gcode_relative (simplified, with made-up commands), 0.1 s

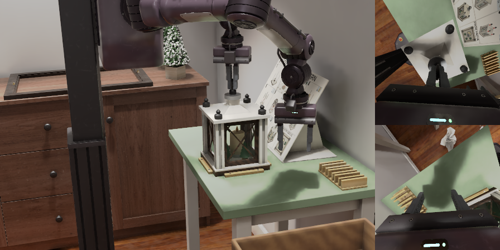R 461 -288 133, 0 0 -100, -89 45 0, 66. L 354 -45 264, 0 0 -100, 87 -49 0, 7. Base. Camera -124 -1646 682, 19 93 -31, 98 -21 -4

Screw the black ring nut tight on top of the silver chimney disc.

T2 G91 G1 X-0.1 Y0.1 Z0.4 A0.0 B0.0 C-11.2 S0.0
